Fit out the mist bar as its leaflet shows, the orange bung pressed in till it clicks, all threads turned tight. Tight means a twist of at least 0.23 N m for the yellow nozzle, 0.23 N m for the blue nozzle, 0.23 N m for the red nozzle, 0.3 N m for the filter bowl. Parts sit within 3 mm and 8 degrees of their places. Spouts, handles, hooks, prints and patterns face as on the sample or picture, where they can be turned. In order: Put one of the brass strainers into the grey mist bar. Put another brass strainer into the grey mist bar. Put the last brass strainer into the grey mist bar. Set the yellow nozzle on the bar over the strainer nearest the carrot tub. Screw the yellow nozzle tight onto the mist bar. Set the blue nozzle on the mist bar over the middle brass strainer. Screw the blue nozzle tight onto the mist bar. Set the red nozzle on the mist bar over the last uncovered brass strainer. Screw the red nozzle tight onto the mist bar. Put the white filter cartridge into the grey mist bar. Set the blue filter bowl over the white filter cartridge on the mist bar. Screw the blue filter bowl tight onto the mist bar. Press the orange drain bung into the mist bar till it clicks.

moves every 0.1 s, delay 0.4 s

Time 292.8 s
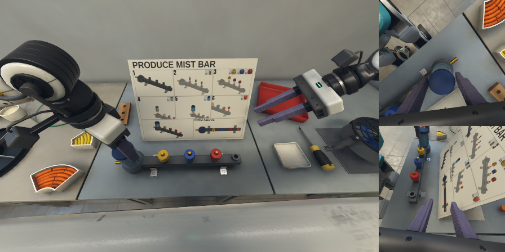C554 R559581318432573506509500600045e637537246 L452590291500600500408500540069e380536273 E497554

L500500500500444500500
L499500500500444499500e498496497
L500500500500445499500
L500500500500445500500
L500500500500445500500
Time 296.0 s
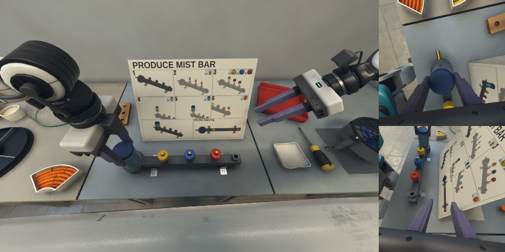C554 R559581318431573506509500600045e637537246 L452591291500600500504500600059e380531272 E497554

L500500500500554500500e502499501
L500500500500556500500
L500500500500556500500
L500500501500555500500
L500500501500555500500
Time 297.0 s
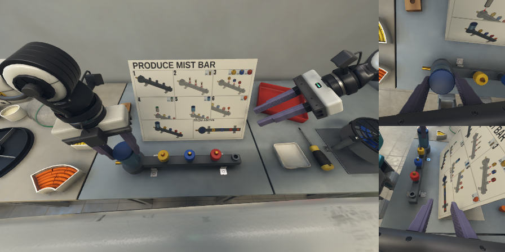C554 R559582318431573506509500600045e637537246 L452591291500600500599500515059e380533272 E497554

L501500501500556500500
L501500501500556500500
L501500500500556500500e499500500
L501500500500556500500
L501500500500555500500
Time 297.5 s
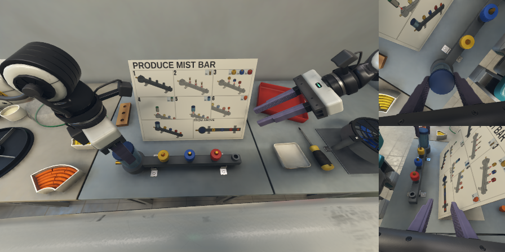C554 R559582318432573506509500600045e637537246 L452591291500600500563500422059e380534272 E497554

L501500500500555500500
L501500500500556499500e500499499
L501500500500556500500
L501500500500556500500
L501500500500556500500
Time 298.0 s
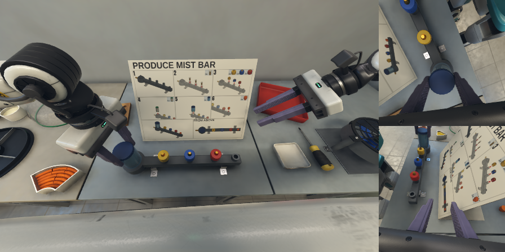C554 R559582318432573506509500600045e637537246 L452591291500600500465500406059e380535272 E497554

L501500500500556500500
L501500500500555500500
L500500500500555500500
L500500500500556500500e500500500
L500500500500556500500
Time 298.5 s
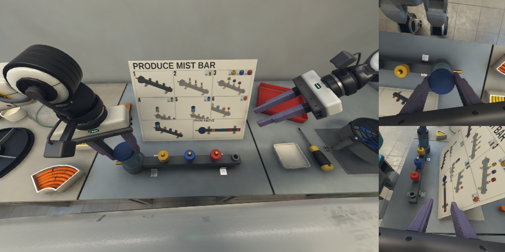C554 R559582318432573506509500600045e637537246 L452592291500600500401500483059e380536272 E497554

L500500500500552500510
L500500500500532500509
L500500500500512500500
hold
L500500500500496500500
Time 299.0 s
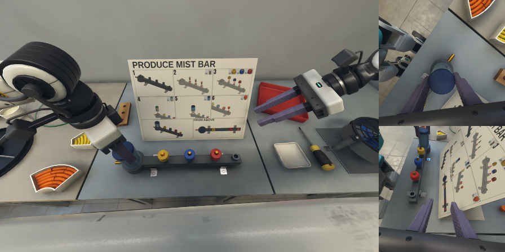C554 R559581318432573506509500600045e637537246 L452591291500600500436500576059e380536273 E497554

L500500500500477500500
L500500500500457500500e498497499
L500500500500448500500
L500500500500447500500
L500500500499447500500
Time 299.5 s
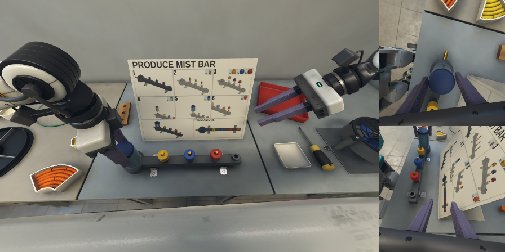C554 R559581318432573506509500600045e637537246 L452591291500600500455500589068e380537273 E497554

L500500500500446500500e498496499
L500500500500446500500
L500500499500447500500
L500501499500447500500
L500500500500446500500
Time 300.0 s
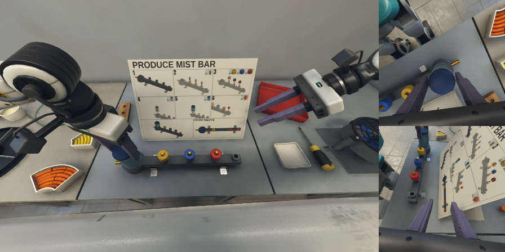C554 R559581318431573506509500600045e637537246 L452591291500600500403500524068e380536273 E497554

L500500500500446499500e499496498
L500500500500446499500
L500500500500447500500
L500500500500447500500
L500500501500446500500
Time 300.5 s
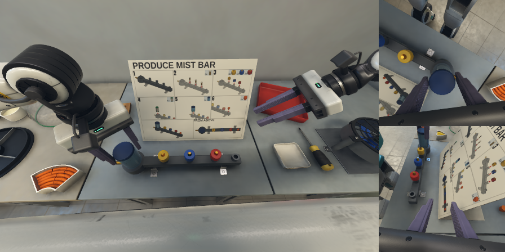C554 R559582318431573506509500600045e637537246 L452592291500600500428500430068e380536273 E497554

L500500500500446500500
L500500500500447500500e500495500
L500500500500447500500
L500499500500446500500
L500500500500446500500
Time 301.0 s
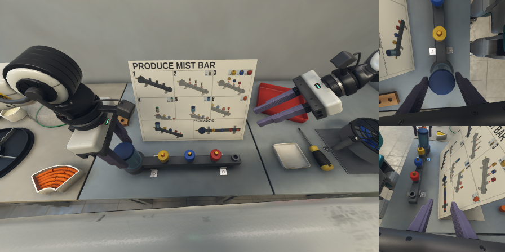C554 R559582318431573506509500600045e637537246 L452592291500600500520500402068e380535272 E497554

L500500500500447500500
L500500500500447500500
L500500500500446500500e500496500
L500500500500446500500
L500500500500446500500
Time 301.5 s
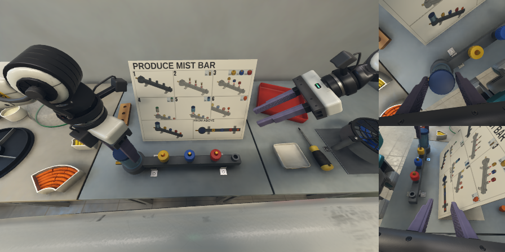C554 R559582318431573506509500600045e637537246 L452592291500600500594500465068e380534272 E497554

L500500500500447500500
L500500500500447500500
L500500500500450500500e500497501
L500500500500469500500
L500500500500489500500
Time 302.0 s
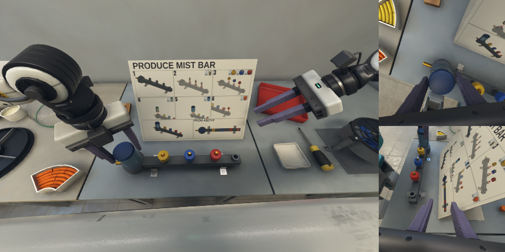C554 R559582318431573506509500600045e637537246 L452592291500600500580500560068e380533272 E497554

hold
hold
L500500500500500500488
hold
hold
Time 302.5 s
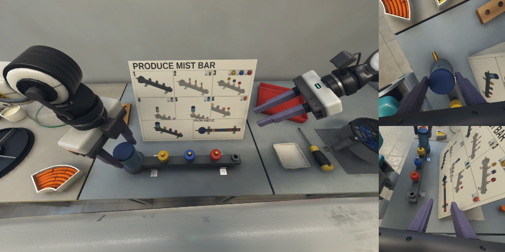C554 R559582318431573506509500600045e637537246 L452592291500600500524500597068e380532272 E497554

hold
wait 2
L500500500500504500496
L500500500500523500500
L500500500500544500500
L500500500500554500500e501500501
